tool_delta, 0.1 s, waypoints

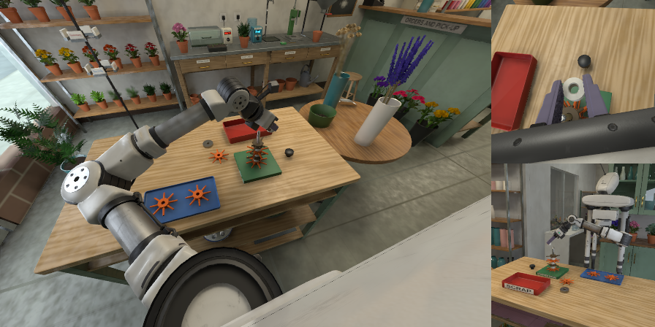R 91 346 489, 54 71 45, 63 0 -77, 27. Base. Camera 560, 0 75 66, 100 0 0

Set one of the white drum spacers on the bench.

R518556581500500500474 B500500500
